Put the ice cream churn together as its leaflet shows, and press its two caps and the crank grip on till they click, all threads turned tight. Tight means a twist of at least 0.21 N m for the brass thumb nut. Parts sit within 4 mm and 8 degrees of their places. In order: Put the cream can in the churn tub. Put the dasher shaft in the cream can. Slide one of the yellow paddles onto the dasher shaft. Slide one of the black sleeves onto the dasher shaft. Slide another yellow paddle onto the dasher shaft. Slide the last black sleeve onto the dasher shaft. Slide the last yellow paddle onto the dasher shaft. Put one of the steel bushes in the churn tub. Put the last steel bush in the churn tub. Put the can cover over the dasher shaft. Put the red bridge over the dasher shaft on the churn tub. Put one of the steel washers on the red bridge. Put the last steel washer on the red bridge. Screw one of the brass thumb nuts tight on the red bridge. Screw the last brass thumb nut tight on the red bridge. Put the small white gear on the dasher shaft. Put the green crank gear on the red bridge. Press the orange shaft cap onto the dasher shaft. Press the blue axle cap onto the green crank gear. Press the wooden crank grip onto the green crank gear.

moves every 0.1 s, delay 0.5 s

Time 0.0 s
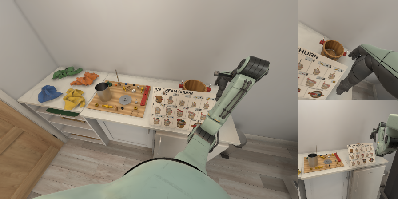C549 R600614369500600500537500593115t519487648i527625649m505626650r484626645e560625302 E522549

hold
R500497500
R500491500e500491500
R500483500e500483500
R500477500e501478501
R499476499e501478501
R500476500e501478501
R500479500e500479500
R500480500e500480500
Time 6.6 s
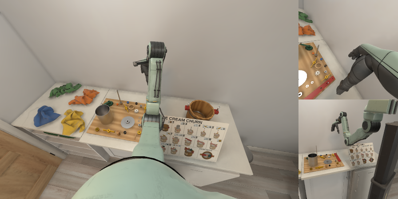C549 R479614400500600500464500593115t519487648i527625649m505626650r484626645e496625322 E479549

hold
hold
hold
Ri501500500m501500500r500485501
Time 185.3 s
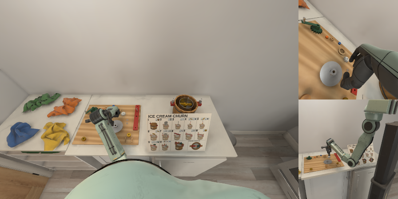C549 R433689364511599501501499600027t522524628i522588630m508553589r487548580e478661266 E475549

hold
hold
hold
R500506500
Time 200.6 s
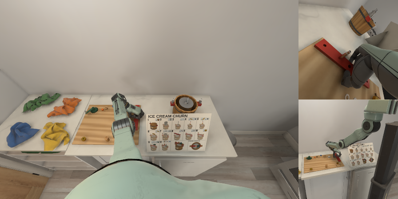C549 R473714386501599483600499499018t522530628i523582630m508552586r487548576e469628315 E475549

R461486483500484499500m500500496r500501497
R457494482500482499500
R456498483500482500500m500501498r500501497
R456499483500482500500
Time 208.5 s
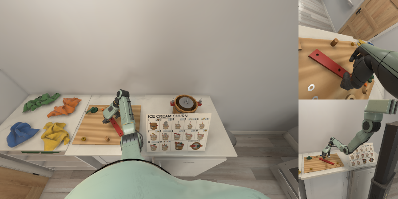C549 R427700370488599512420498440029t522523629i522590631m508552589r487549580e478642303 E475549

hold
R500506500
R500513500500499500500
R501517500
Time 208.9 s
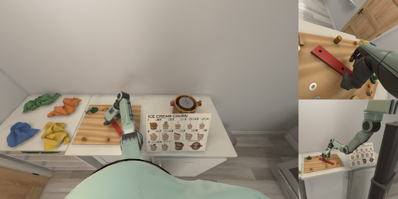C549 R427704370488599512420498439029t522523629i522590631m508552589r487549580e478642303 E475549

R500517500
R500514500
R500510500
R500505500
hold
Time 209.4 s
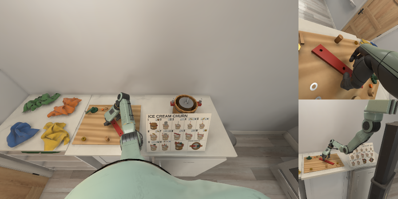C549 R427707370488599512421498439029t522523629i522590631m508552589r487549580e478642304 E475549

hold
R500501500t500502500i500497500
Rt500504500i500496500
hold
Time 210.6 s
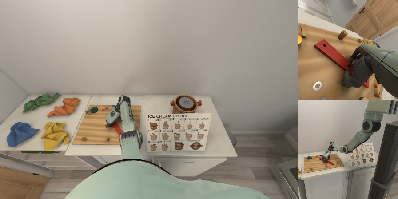C549 R427713370488599512421498439020t522528629i523582631m508552589r487549580e478641305 E475549

R501488500m500500496r500500497
R501474500m500500496r500500497
R503460501501501500500m500500496r500501497
R509450503500504500500m500500496r500501497
R519450506499508500500
R528455510499511500500m500501497r500501497
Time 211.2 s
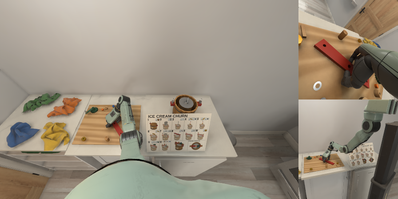C549 R427713370488599512421498439018t522530629i523581630m508552584r487549575e478641304 E475549

R535466513499515500500
R541474515500518500500
R543482514500518500500m500501499r500501499
R543486515499518500500
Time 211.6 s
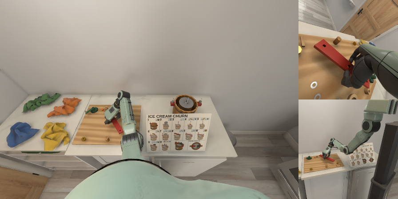C549 R430695371489598514418499442018t522530629i523581631m508552578r487550571e481644302 E475549

R543489515499519500500
R544489516500519499500
R543489515500518499500
R543488514500518499500
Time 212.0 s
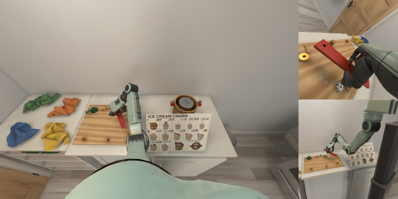C549 R446681377492598516407498463019t523530629i523581631m508553576r487551568e489645301 E475549

R543489514501519499500
R543489513501519500500
R543489511500519500500
R543488511500518499500
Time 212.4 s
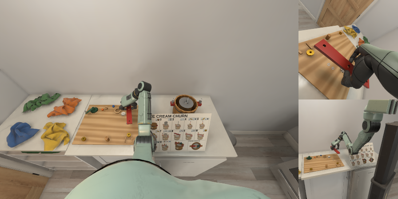C549 R466676384497599516400498491019t523530629i523581631m508554576r487551568e497646301 E475549

R543488510500518499500
R543488509500519500500
R543488508501519500500
R543488507501518499500
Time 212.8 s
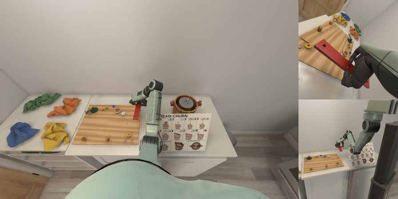C549 R485672390501599517402498520019t523530629i523581631m508554576r487551568e505646300 E475549

R543488506500518499500
R542488506500519499500
R542488505500519499500
R542488503500519500500
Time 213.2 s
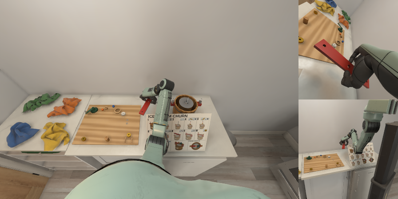C549 R504667394506599515412498547019t523530629i523581631m508554576r487551568e512645300 E475549

R542488502501518500500
R542488502501518499500
R543489501500519499500
R543489501500519499500
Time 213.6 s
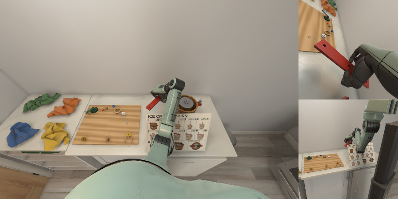C549 R524662397510599513429498570019t523530629i523581631m508554576r487551568e518644300 E475549

R542488502500518499500
R542488502500518499500
R542488501500519500500
R541489501500519500500
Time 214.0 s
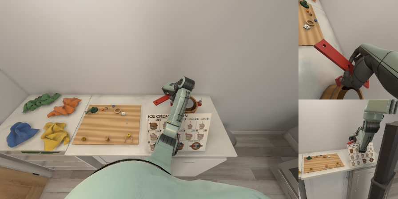C549 R543657398513599510451498587019t523530629i523581631m508554576r487551568e523642300 E475549

R537495501500516499500
R531503501500513499500
R517510501501508499500
R504512500
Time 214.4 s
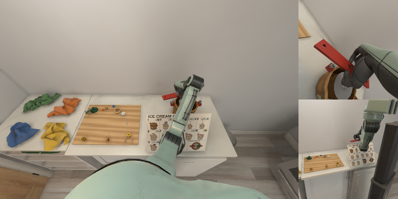C549 R562653399515599505478498597019t523530629i523581631m508554576r487551568e529638302 E475549

R498509499500500499500
hold
hold
hold
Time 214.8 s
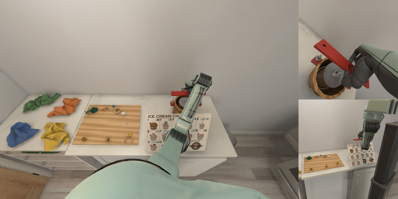C549 R577653399516599501500498600019t523530629i523581631m508554576r487551568e533635303 E475549

hold
hold
hold
hold
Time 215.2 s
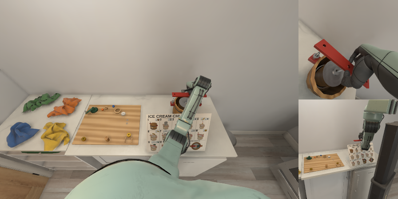C549 R577656399517599502501498600019t523530629i523581631m508554576r487551568e532637302 E475549

hold
hold
R499498499
hold
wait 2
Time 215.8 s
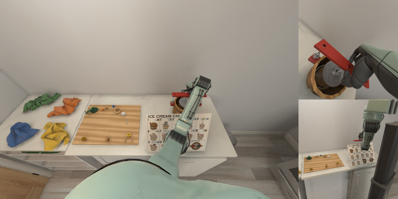C549 R577656399517599502501498600019t523530629i523581631m508554576r487551568e532637302 E475549

R500506500
R500512499499500500500
R500514499
R499512499
R499511499
R499509499
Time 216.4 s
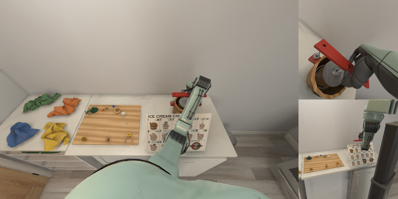C549 R577657399517599502501498600019t523530629i523581631m508554576r487551568e532637301 E475549

R500506500
R500505500
R500505500
R499504499
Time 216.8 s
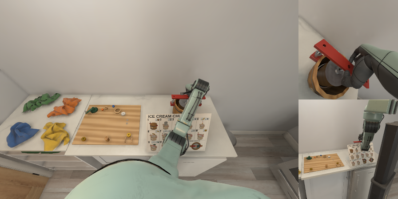C549 R577663399517599501501499600019t523530629i523581631m508554576r487551568e531639300 E475549

R499501499
hold
R500499500
hold
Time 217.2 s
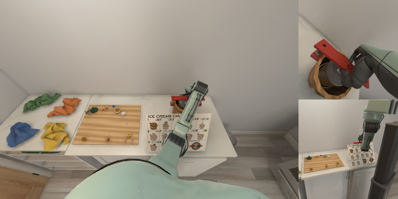C549 R577666399517599501501499600019t523530629i523581631m508554576r487551568e531639299 E475549

R500500500
R499503499
R499507499
R500509500
R500508500
R499507499
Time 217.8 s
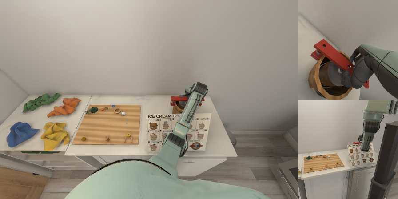C549 R577667399517599501501499600019t523530629i523581631m508554576r487551568e530640299 E475549

R499509499
R500509500
hold
hold
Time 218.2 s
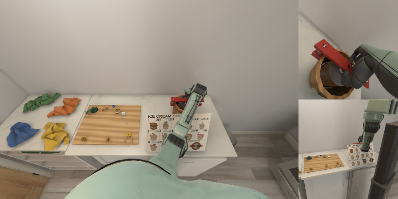C549 R577670399517599501501499600019t523530629i523581630m508554576r487551568e530640299 E475549

hold
R499498498
R499499498t500508497i501491497
Rt500503499i500497499
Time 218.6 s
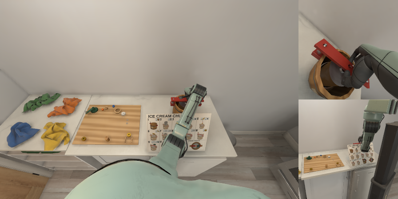C548 R577672400517599501501499600019t522530629i523582630m508554576r487551568e530641299 E475549

R500498500t500499500i500500499
Ri500501500
R500497500t500499500
R499487500t500499500i500501500
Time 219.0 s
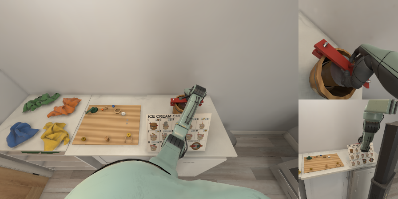C549 R577673399517599501501499600019t522530629i523582631m508554575r487551568e530641298 E475549

R497476499t500496500i500503500
R487467497500502500500t499494500i499507500m500499504r500499503
R475465494500504501500m500498508r500498507
R462477492500506502500i500503499m500498509r500497508
